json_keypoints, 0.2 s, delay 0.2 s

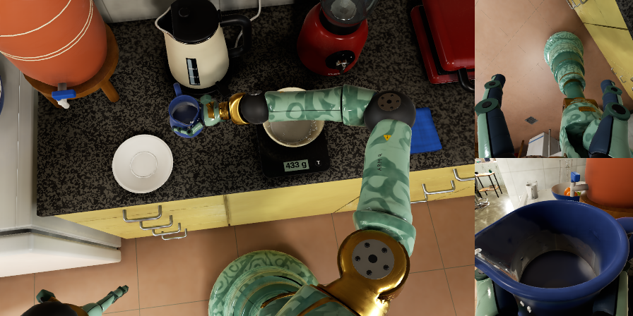R 483 -207 189, 75 64 -18, 65 -76 -1, 40, tips 0 -26 95, 0 25 95. L 307 134 344, 0 0 -100, 0 -100 0, 83, tips 0 50 96, 0 -49 97. Camera 189 -36 975, 17 -22 -96, -79 -61 0
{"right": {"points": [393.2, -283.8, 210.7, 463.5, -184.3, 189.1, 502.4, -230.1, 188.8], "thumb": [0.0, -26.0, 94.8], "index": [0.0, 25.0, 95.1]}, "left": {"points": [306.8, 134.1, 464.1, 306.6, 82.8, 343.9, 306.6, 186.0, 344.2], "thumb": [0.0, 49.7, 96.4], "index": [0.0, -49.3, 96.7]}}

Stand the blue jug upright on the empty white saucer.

{"right": {"points": [444.4, -214.1, 178.8, 504.0, -109.8, 156.8, 538.4, -139.3, 156.8], "thumb": [0.0, 5.8, 81.9], "index": [0.0, -19.8, 64.8]}, "left": {"points": [306.8, 134.7, 464.0, 306.7, 83.2, 344.0, 306.6, 186.4, 344.1]}}
